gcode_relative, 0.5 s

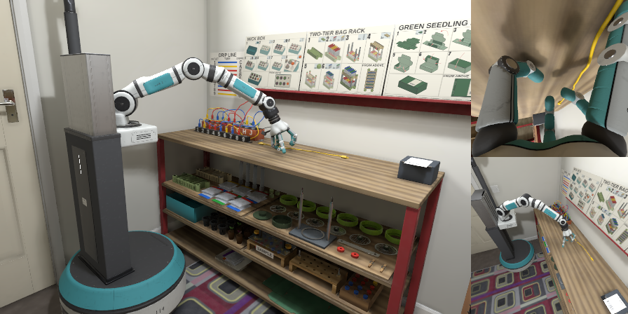R 695 -491 807, 26 -41 -87, 62 -62 48, 40, tips 0 -28 133, 114 -36 129, 17 23 133, -16 23 133, -113 -37 129. Base. Camera -622 -1312 1173, 71 65 -27, 68 -74 2

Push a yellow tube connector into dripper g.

G91 G1 X-45.3 Y-15.4 Z5.0 A4.0 B4.0 C11.2 S40.4
